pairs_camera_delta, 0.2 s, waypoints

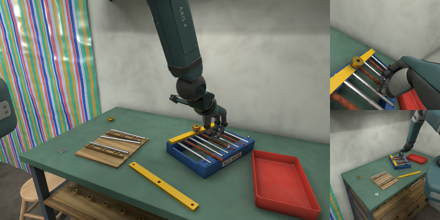R 164 83 676, 8 89 44, 80 -32 51, 10, tips 15 34 125, 24 59 126, 6 60 125. Base. Camera 393, 0 -93 -36

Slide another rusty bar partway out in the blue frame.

position x=+15 y=-6 z=+11 rotation rx=+0.2 ry=+0.1 rz=+0.0 grip=+1 thumb thumb_x=+0 thumb_y=+0 thumb_z=+0 index index_x=+0 index_y=+0 index_z=+0 middle middle_x=+0 middle_y=+0 middle_z=+0 | base forward=+0 left=+0 turn_left=+0.0
